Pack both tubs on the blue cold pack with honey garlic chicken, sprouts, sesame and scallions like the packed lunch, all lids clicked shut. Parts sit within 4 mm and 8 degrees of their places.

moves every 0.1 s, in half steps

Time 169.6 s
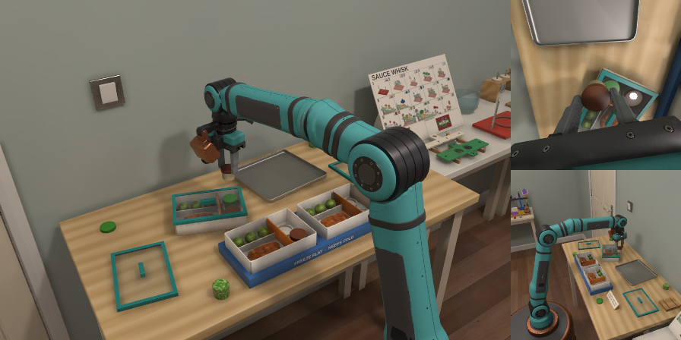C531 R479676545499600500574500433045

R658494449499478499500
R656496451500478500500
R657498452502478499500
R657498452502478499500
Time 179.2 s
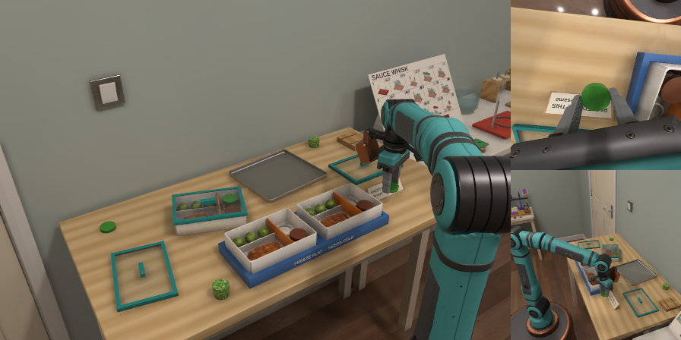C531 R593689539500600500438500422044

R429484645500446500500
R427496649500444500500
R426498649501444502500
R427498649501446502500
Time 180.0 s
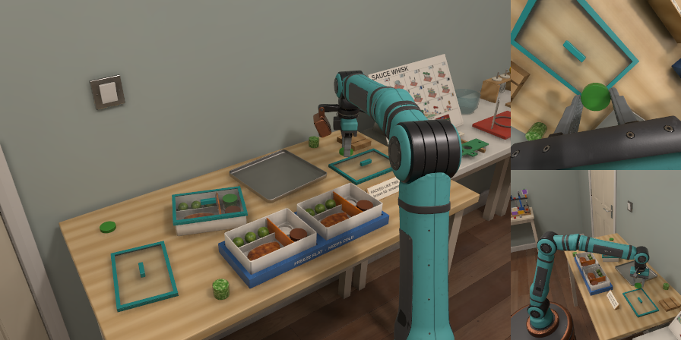C531 R568687590500600499499499400044

R428498647502446500500
R429498647502446500500
R429498643502446500500
R435500635502450500500
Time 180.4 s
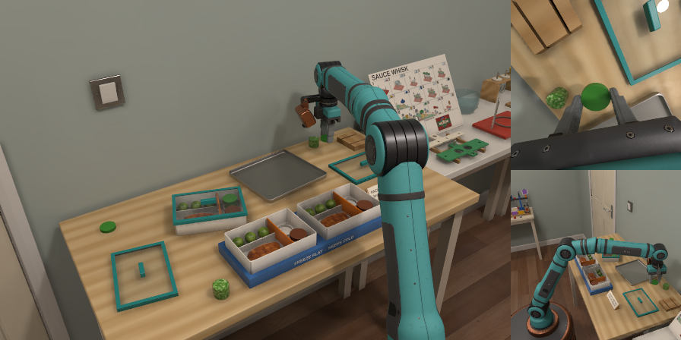C531 R556688616500600500531500405044

R447506605500460500500
R464512572500474500500
R482508536500486500500
R493502512502494501500
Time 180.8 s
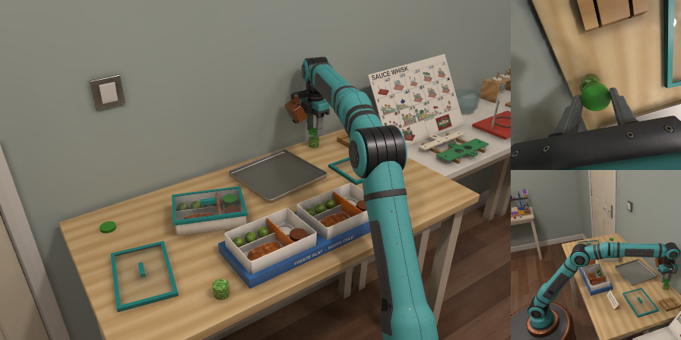C531 R549690631500600499549499413044

hold
hold
hold
R501518503
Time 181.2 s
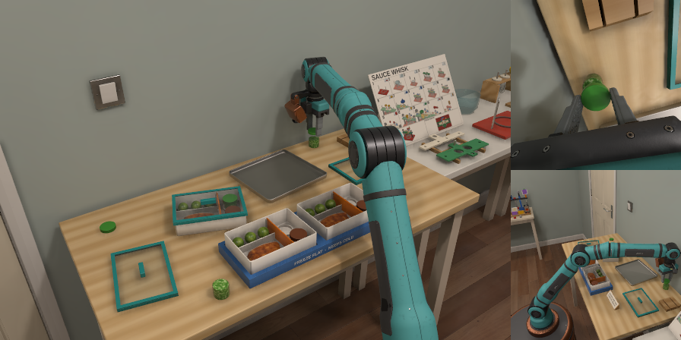C531 R548690632500600500550500413044

R500538507
R500552507
R500548504
R501538498
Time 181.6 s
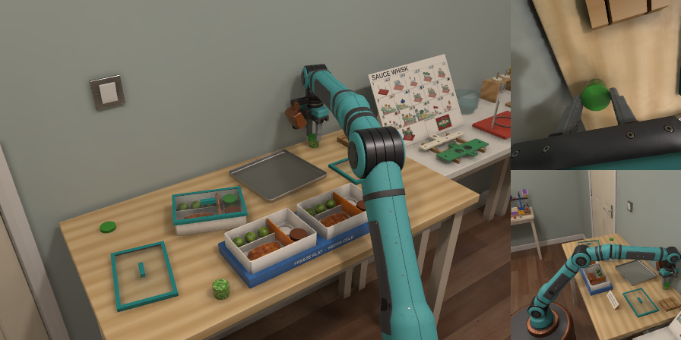C531 R548697633500600500549500413044

R499532497
R499532497
R499532497498500499500
hold
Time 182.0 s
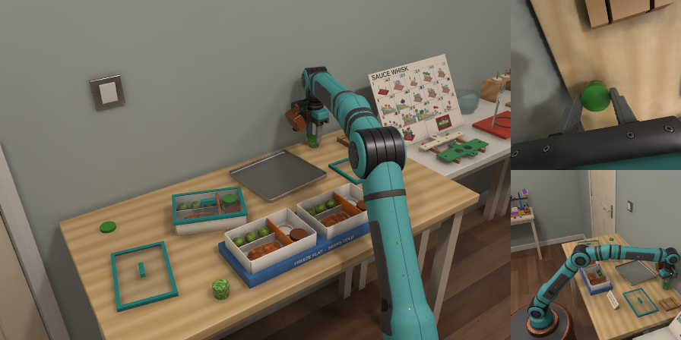C531 R549698633500600501549501413045

hold
hold
R499512497
R499502497
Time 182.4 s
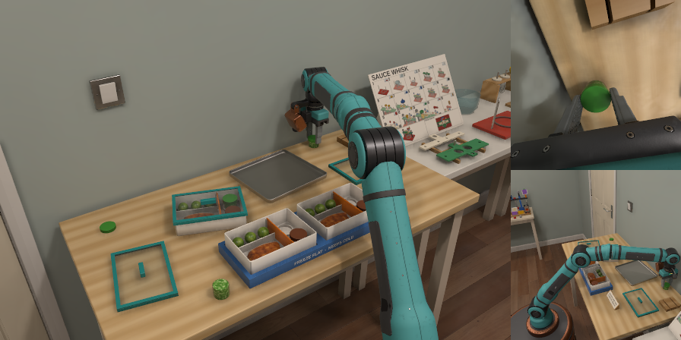C531 R549699633500600500549500413045

R499500497
R499498497500500500510
R501496498500500500504
R501492498
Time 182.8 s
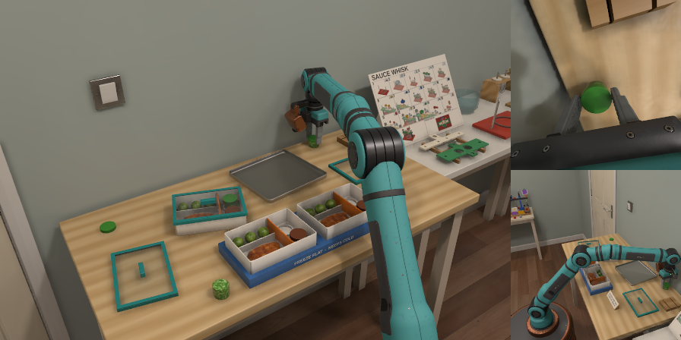C531 R549699633500600500549500413049

R502486497
hold
hold
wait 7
R498496496
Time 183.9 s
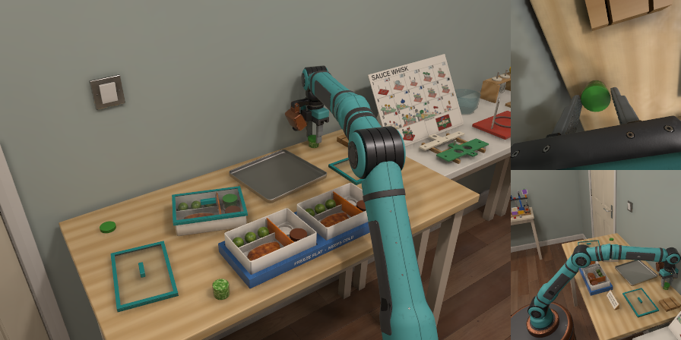C531 R549698633500600500549500413049

hold
hold
R499496497500500500497
hold
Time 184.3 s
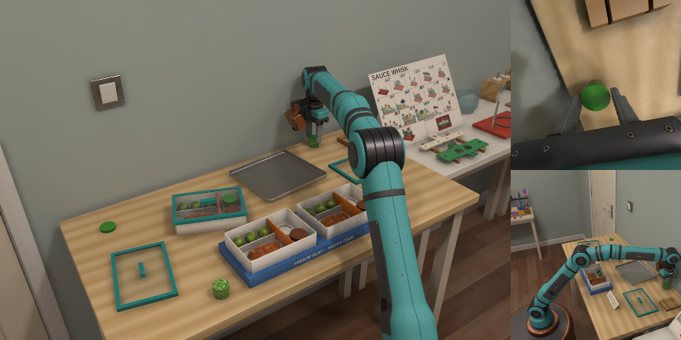C531 R549698633500600500549500413045

hold
R501496498500500500497
hold
hold
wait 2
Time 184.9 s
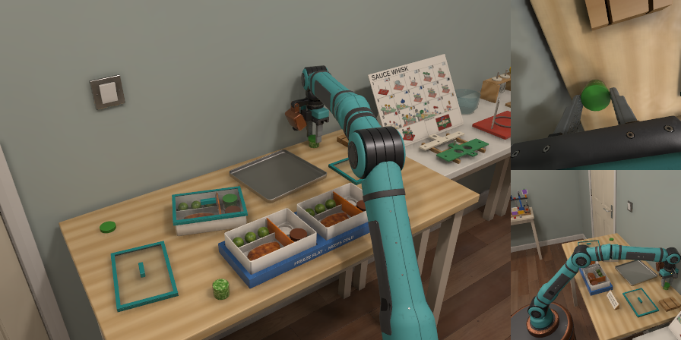C531 R549698633500600500549499413045

R499470493
R500444484500502500500
R505414455502508501500
R510404421500516500500
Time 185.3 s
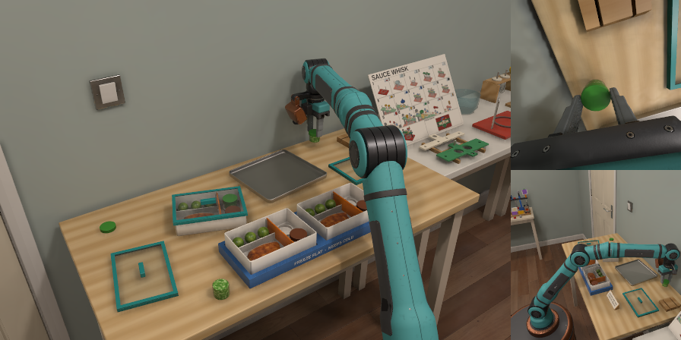C531 R549689630500600500547500412045

R516412388500522500500
R518428365500526500500
R519454354500528500500
R520468347500528500500
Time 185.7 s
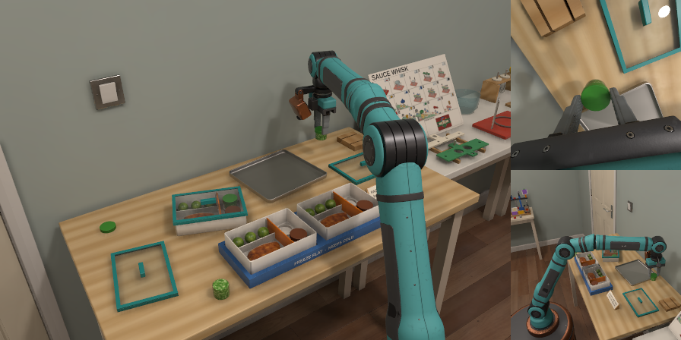C531 R552678607500600500533500406045

R520478345500530500500
R522484345500530500500
R521490344500530500500
R522494345498530500500
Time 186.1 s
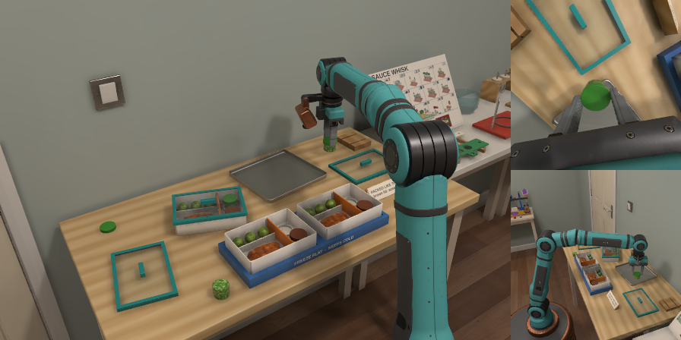C531 R556676581500600500516500401045

R521496343498530500500
R522496344498530500500
R520496343500530502500
R521496345500530502500
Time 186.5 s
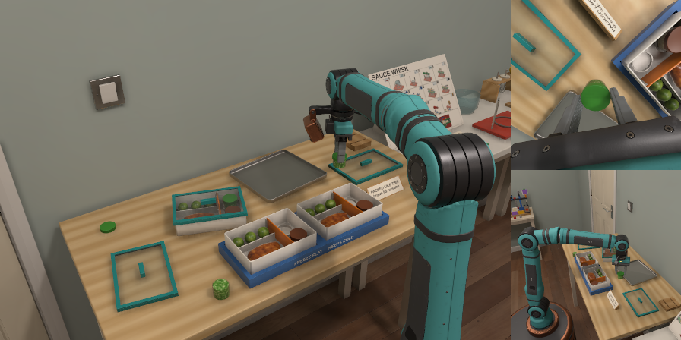C531 R560675554500600500498500400045

R520498350500528500500
R520500361498526500500
R515506392498520500500
R509510428498514500500
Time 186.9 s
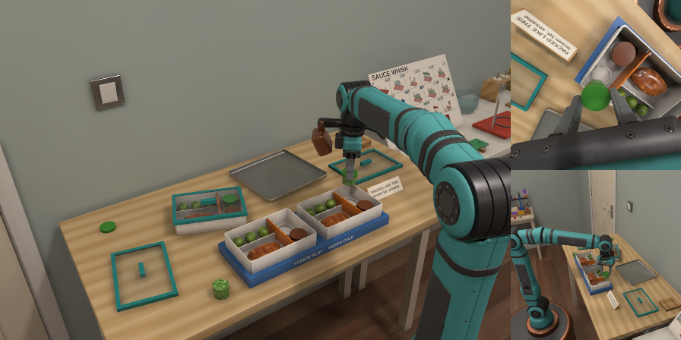C531 R563676532499600500483500401045

R504510463
hold
hold
hold
R500522500
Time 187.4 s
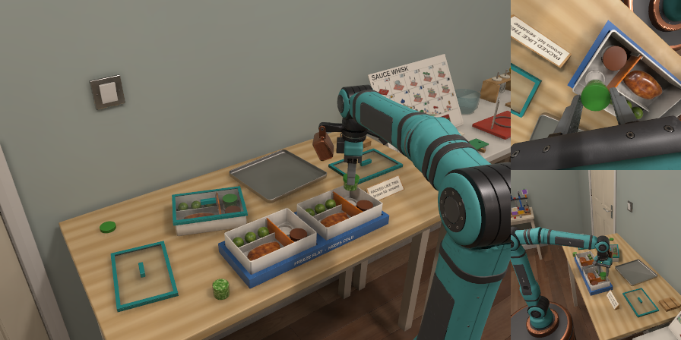C531 R563677529500600499481499402045

R500546500
R500570500
R500570498
R500556498
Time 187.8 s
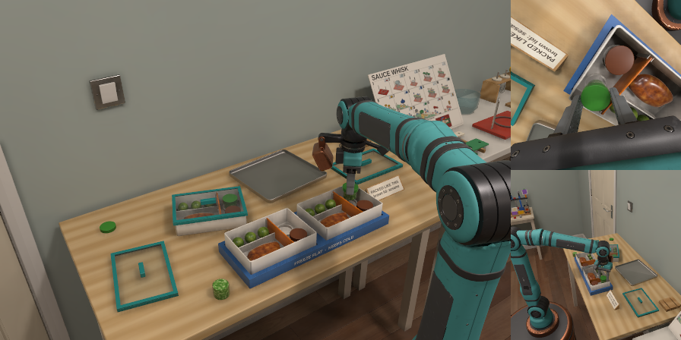C531 R563687529500600499481499402045

R500536498
R500516498
hold
hold
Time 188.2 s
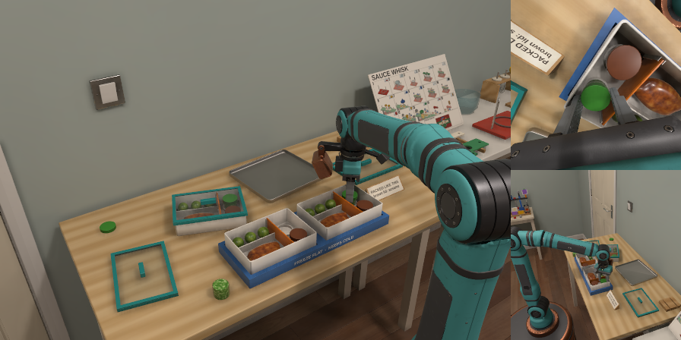C531 R563692529500600499481499402045

hold
hold
hold
R502500498500502500500
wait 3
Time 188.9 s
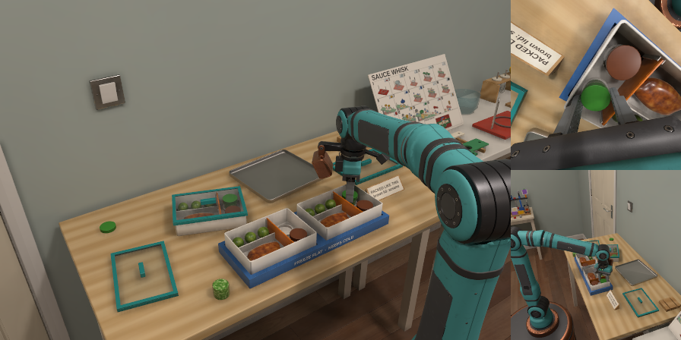C531 R563692529500600499481499402045

R500500498500500500503
hold
hold
hold
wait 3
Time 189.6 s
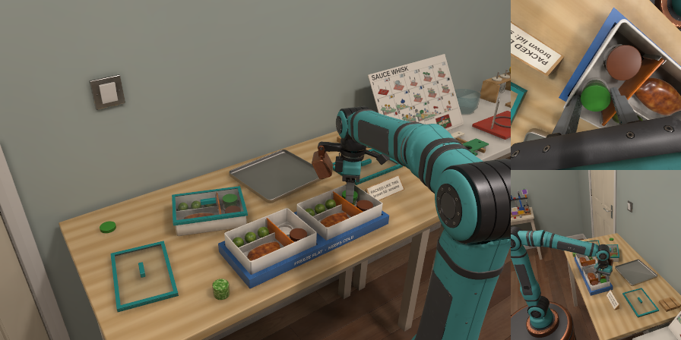C531 R563692529500600499481499402048

R502466498
R499438496
R491416496502504500500
R475422495500510500508
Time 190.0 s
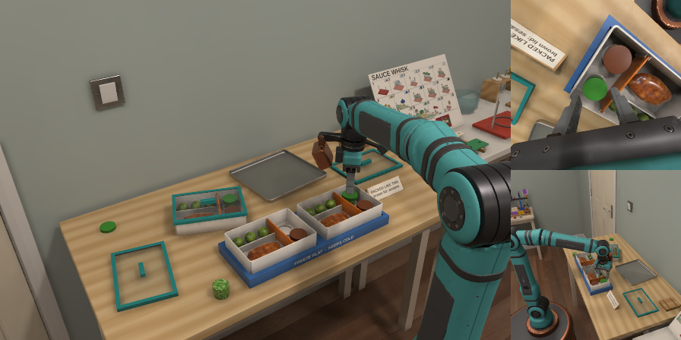C531 R562683529500600500479500402049

R436450495500528500500
R396478492500544500500
R359498489500560500500
R341506486500566500500
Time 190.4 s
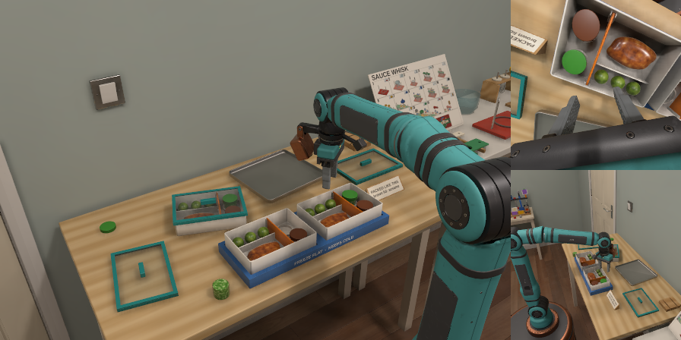C531 R545679528501600499455500411056

R333506484501572502500
R332506484501572502500
R331506484501572502500
R331508486500572503500
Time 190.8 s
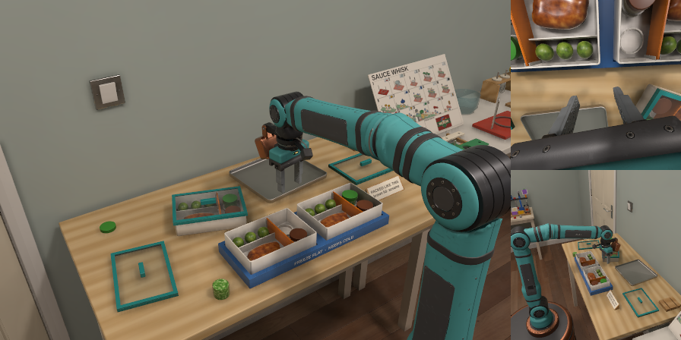C531 R516680526501600500422501438056

R331508485500572503500
R331508485500574503500
R330506484501574503500
R330506486501574503500
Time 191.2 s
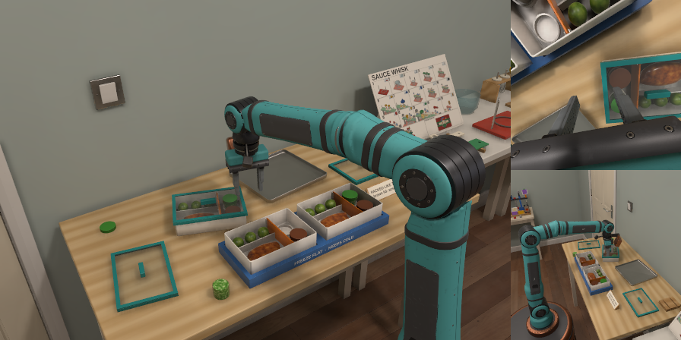C531 R487682524500600500403500476056

R331508486499572502500
R330508485500572502500
R331508485500572502500
R331506485500572502500
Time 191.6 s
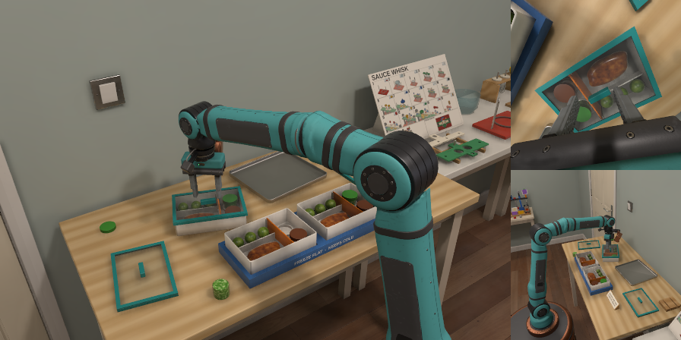C531 R458683521500600500402500519056

R333506487500572502500
R334506486500572502500
R333508487501572502500
R335506486499572503500
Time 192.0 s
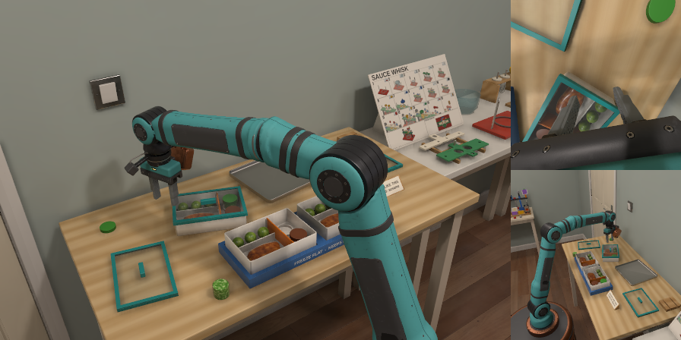C531 R429685519501600501419500558056

R335506487499572503500
R335506486500572503500
R339510486499570501500
R349516487499566502500
